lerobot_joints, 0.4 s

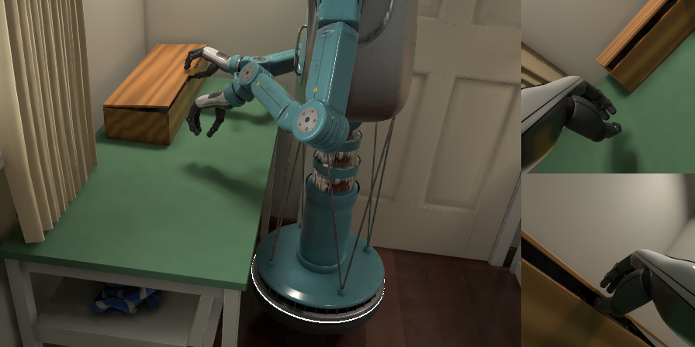R joints 12 20 -53 105 -73 -64 88, 493 -121 852, 78 -13 -62, 61 -11 79, 18, tips 15 30 124, 21 63 125, 4 63 125. L joints 3 49 -39 135 -5 -67 57, 376 207 813, 17 -1 -99, -98 9 -17, 16, tips 15 -31 124, 21 -63 126, 4 -63 125. Torso joints 301. Base. Camera 94 1512 1493, 8 -85 -52, -99 -13 7
{"right_j1.pos": 11.8, "right_j2.pos": 19.7, "right_j3.pos": -52.7, "right_j4.pos": 104.9, "right_j5.pos": -72.8, "right_j6.pos": -64.0, "right_j7.pos": 87.8, "right_grip.pos": 19, "right_thumb_x.pos": 14.9, "right_thumb_y.pos": 30.0, "right_thumb_z.pos": 124.2, "right_index_x.pos": 21.2, "right_index_y.pos": 63.0, "right_index_z.pos": 125.1, "right_middle_x.pos": 4.2, "right_middle_y.pos": 63.2, "right_middle_z.pos": 125.0, "left_j1.pos": 3.1, "left_j2.pos": 49.2, "left_j3.pos": -39.0, "left_j4.pos": 135.3, "left_j5.pos": -5.4, "left_j6.pos": -66.6, "left_j7.pos": 57.2, "left_grip.pos": 17, "left_thumb_x.pos": 15.0, "left_thumb_y.pos": -31.5, "left_thumb_z.pos": 124.3, "left_index_x.pos": 21.2, "left_index_y.pos": -62.8, "left_index_z.pos": 125.7, "left_middle_x.pos": 3.6, "left_middle_y.pos": -62.6, "left_middle_z.pos": 125.4, "t1.pos": 300.7, "forward.pos": 0.0, "left.pos": 0.0, "turn_left.pos": 0.0}

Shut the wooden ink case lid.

{"right_j1.pos": 11.7, "right_j2.pos": 19.5, "right_j3.pos": -52.9, "right_j4.pos": 103.0, "right_j5.pos": -73.9, "right_j6.pos": -63.6, "right_j7.pos": 89.8, "right_grip.pos": 17, "right_thumb_x.pos": 15.5, "right_thumb_y.pos": 31.8, "right_thumb_z.pos": 124.1, "right_index_x.pos": 21.2, "right_index_y.pos": 62.8, "right_index_z.pos": 124.4, "right_middle_x.pos": 4.2, "right_middle_y.pos": 63.6, "right_middle_z.pos": 125.8, "left_j1.pos": 3.1, "left_j2.pos": 49.2, "left_j3.pos": -39.0, "left_j4.pos": 135.3, "left_j5.pos": -5.4, "left_j6.pos": -66.6, "left_j7.pos": 57.3, "left_grip.pos": 17, "left_thumb_x.pos": 14.9, "left_thumb_y.pos": -31.3, "left_thumb_z.pos": 124.3, "left_index_x.pos": 21.2, "left_index_y.pos": -63.1, "left_index_z.pos": 126.1, "left_middle_x.pos": 3.6, "left_middle_y.pos": -62.5, "left_middle_z.pos": 125.4, "t1.pos": 300.7, "forward.pos": 0.0, "left.pos": 0.0, "turn_left.pos": 0.0}
